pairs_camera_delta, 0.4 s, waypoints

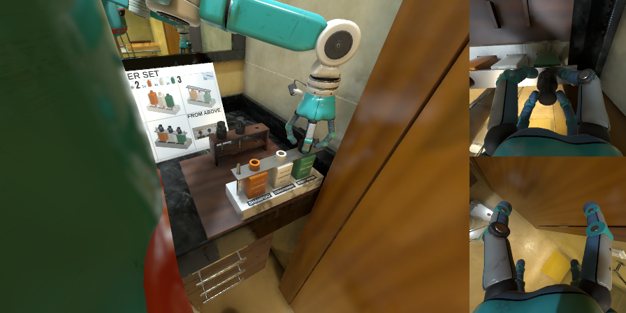R 368 59 -427, 49 49 72, 47 55 -69, 126, tips 0 -73 123, 72 0 123, 0 72 123, -72 0 123. L 181 -36 457, 1 78 62, 37 -58 73, 44, tips 0 29 123, 29 0 123, 0 -28 123, -28 0 123. Base. Head 58 38. Camera 407, 0 -79 -62

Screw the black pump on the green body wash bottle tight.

R: position x=+0 y=+0 z=+0 | L: position x=+0 y=-28 z=-22 rotation rx=+0.0 ry=-5.7 rz=-4.6 grip=+1 thumb thumb_x=+0 thumb_y=+0 thumb_z=+0 index index_x=+0 index_y=+0 index_z=+0 middle middle_x=+0 middle_y=+0 middle_z=+0 ring ring_x=+0 ring_y=+0 ring_z=+0 | base forward=+0 left=+0 turn_left=+0.0
